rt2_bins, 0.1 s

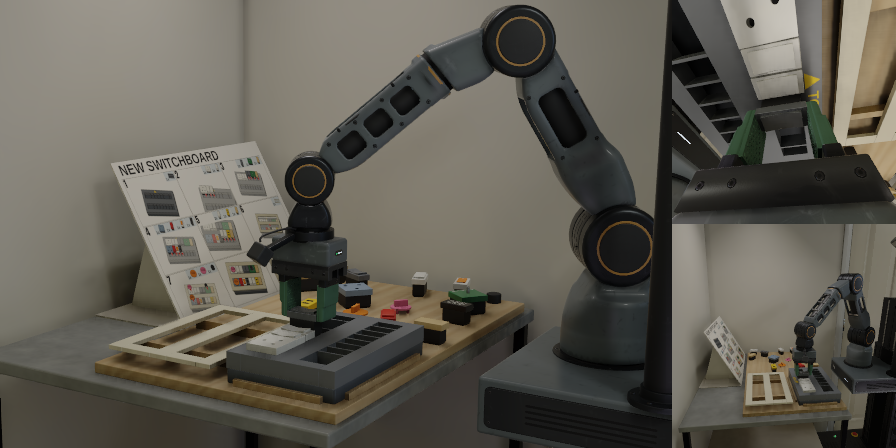R 434 213 96, 0 1 -100, 100 0 0, 48. Base. Camera -374 1537 504, 49 -85 -18, -86 -50 1

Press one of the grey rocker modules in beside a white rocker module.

0 128 128 124 128 128 128 152 128 128 128
